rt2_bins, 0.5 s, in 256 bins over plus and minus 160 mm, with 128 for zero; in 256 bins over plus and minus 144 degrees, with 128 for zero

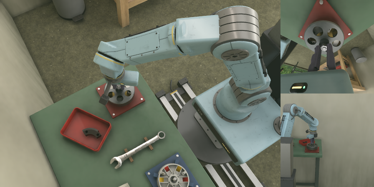R 472 -241 905, 1 0 -100, 81 -59 1, 16. Camera 590 115 1692, -20 -34 -92, -86 51 1

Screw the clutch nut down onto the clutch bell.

0 122 126 128 128 128 76 255
